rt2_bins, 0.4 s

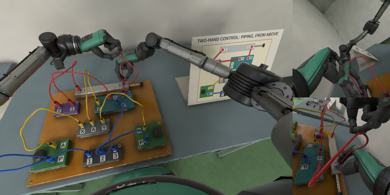R 550 1 888, -19 23 -95, 49 87 11, 6, tips 15 36 124, 24 55 125, 6 58 125, -10 43 56, -22 42 51. L 549 -3 1019, 3 -74 -67, -2 67 -74, 0, tips 17 -38 107, 19 -51 108, 6 -45 63, -10 -43 56, -22 -42 51. Base. Head -11 49. Camera 117 -15 1317, 57 -13 -81, -20 -98 2

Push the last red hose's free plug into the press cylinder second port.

0 128 128 122 128 126 128 255 128 128 128 128 128 128 128 128 128 128 128 128 128 128 128 128 128 116 128 128 128 254 128 128 128 128 128 128 128 128 128 128 128 128 128 128 128 128 128 128 128 128
